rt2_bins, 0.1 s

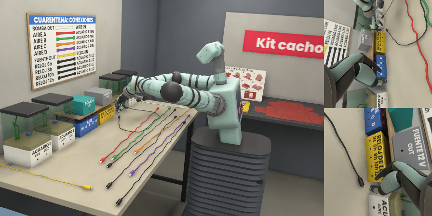R 712 -12 890, 24 -33 -91, 81 58 0, 9, tips 12 24 105, 13 55 106, 6 37 62. L 569 301 991, 29 30 -91, -71 71 0, 8, tips 13 -25 104, 13 -55 106, 5 -37 63. Base. Camera -112 1672 1501, 29 -91 -30, -94 -32 7

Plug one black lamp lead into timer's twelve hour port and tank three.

0 128 132 127 130 128 123 225 128 128 128 128 128 128 128 128 128 128 128 128 128 128 128 229 128 128 128 128 128 128 128 128 128 128 128 128
